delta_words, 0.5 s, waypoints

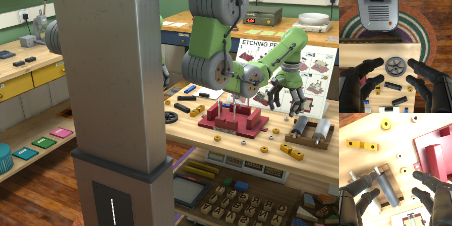R 401 594 1239, -3 100 -1, -63 -1 78, 65, tips 18 -40 147, 18 40 147, -18 40 147, -18 -40 147. L -82 538 1362, 0 100 0, -83 0 55, 44, tips 18 30 146, 18 -30 146, -18 -30 146, -18 29 146. Base. Camera 715, -2 43 90, 100 4 0

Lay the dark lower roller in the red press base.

R right 72 down 52 away 20 ccw 22 tipright 1 open 1t500500500i500501500m500500500r500501500 L right 1 down 1 tipaway 0 open 1t500500499i500500500m500500500r500501500 B500500500
